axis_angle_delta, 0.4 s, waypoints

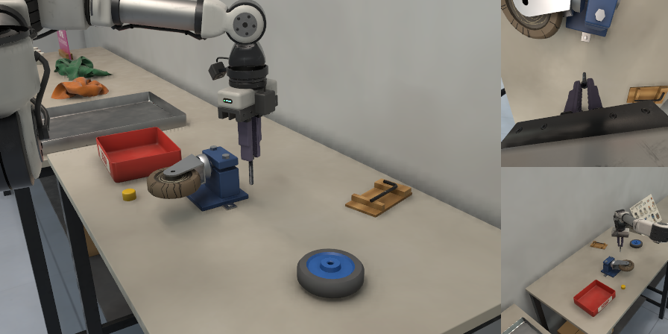R 678 111 138, 0 0 -100, 97 25 0, 12. Base. Camera 139 -566 473, 57 72 -39, 77 -63 -4

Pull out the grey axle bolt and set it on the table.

position: 1.8 -2.4 -7.1; rotation: -0.08 -0.04 -1.00 5.3; gripper: 0.0
base: 0.0 0.0 0.0
